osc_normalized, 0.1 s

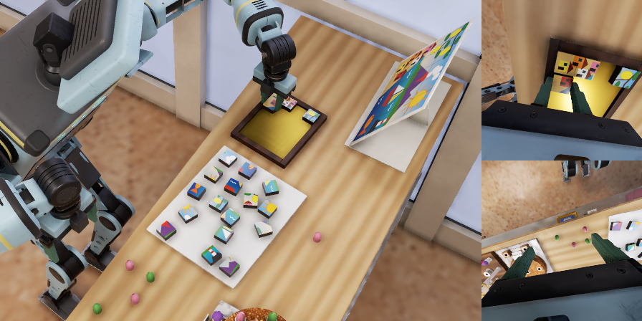R 357 -244 224, 0 0 -100, 0 100 0, 110. L 421 461 36, 0 0 -100, 100 -2 0, 35. Base. Camera 1023 -700 1579, -29 50 -81, 82 57 5

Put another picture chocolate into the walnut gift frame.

[0.000, 0.000, 0.000, 0.000, 0.000, 0.000, -1.00, -0.008, 0.003, -0.006, 0.000, 0.000, 0.000, 0.44, 0.000, 0.000, 0.000]
